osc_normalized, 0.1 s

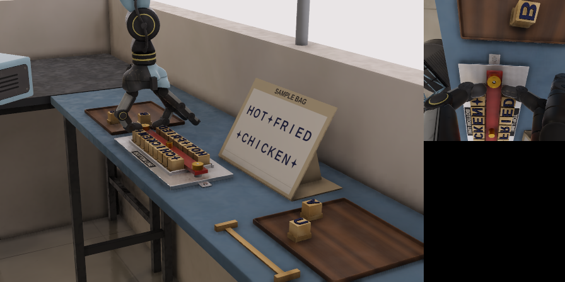R 552 -121 34, 1 -1 -100, 84 -54 2, 27, tips 0 -27 158, 30 122 159, 0 24 160, -30 125 157. Camera -700 -1039 535, 82 47 -33, 50 -87 0

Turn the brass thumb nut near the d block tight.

[0.034, -0.020, -0.001, 0.000, 0.000, 0.000, 0.63, 0.000, 0.000, 0.000, 0.000, 0.000, 0.000, 0.000, 0.000, 0.000, 0.000, 0.000, 0.000]
